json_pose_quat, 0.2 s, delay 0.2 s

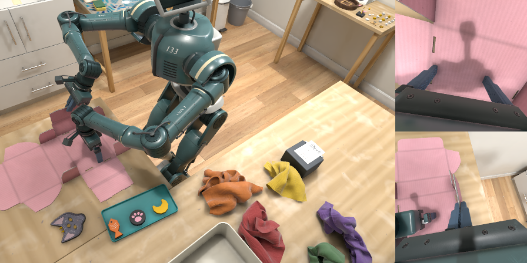R 480 -125 136, 51 -19 -84, 0 -97 22, 2. L 474 26 15, 1 0 -100, 1 -100 0, 107. Base. Camera 639 759 985, -46 -45 -76, -78 62 10
{"right": {"position": [0.480, -0.125, 0.136], "rotation": [0.109, 0.959, 0.029, 0.261], "gripper": 0.002}, "left": {"position": [0.474, 0.026, 0.015], "rotation": [0.002, -1.000, -0.004, -0.003], "gripper": 0.107}, "base": [0.000, 0.000, 0.000]}

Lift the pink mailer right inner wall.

{"right": {"position": [0.481, -0.125, 0.133], "rotation": [0.103, 0.959, 0.028, 0.261], "gripper": 0.012}, "left": {"position": [0.473, 0.027, 0.004], "rotation": [0.017, -1.000, -0.006, 0.000], "gripper": 0.108}}
